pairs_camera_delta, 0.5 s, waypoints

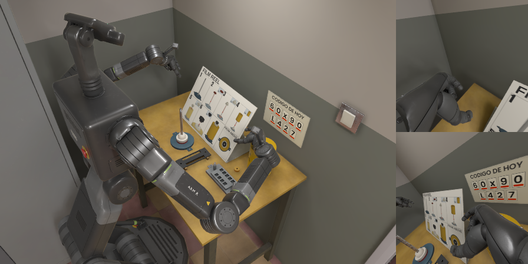R 187 13 1319, -65 -2 76, 64 -55 53, 44, tips 15 6 124, 15 87 125, 6 43 74, -10 40 66, -21 39 59. L -100 -317 1637, 50 61 61, 8 67 -74, 36, tips 15 -12 125, 16 -83 125, 6 -44 74, -10 -40 66, -22 -39 60. Base. Camera 1097, 0 -74 -67

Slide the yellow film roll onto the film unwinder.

R: position x=+121 y=+56 z=-46 rotation rx=+7.4 ry=-1.6 rz=+13.0 grip=-1 thumb thumb_x=+0 thumb_y=-1 thumb_z=+0 index index_x=+0 index_y=+0 index_z=+0 middle middle_x=+0 middle_y=+0 middle_z=+0 little little_x=+0 little_y=+0 little_z=-1 | L: position x=+0 y=+0 z=+0 thumb thumb_x=+0 thumb_y=+0 thumb_z=+0 index index_x=+0 index_y=+0 index_z=+0 middle middle_x=+0 middle_y=+0 middle_z=+0 ring ring_x=+0 ring_y=+0 ring_z=+0 little little_x=+0 little_y=+0 little_z=+0 | base forward=+0 left=+0 turn_left=+0.0
